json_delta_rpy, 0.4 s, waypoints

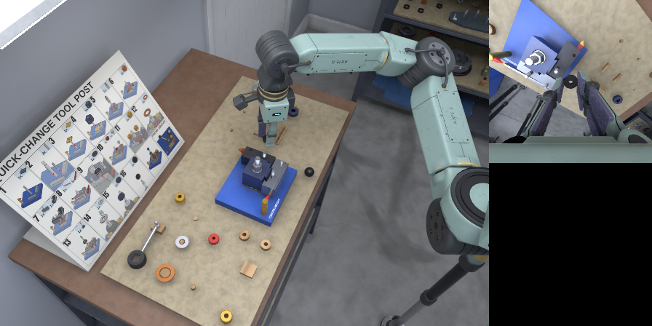R 678 -54 138, 1 -2 -100, 63 -77 2, 23. Base. Camera 421 551 906, 28 -53 -80, -87 -48 1

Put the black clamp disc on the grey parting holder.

{"arm": {"position": {"x": -50.8, "y": 25.0, "z": -4.5}, "rotation": {"roll": 0.1, "pitch": 0.7, "yaw": 8.2}, "grip": 0.12}}
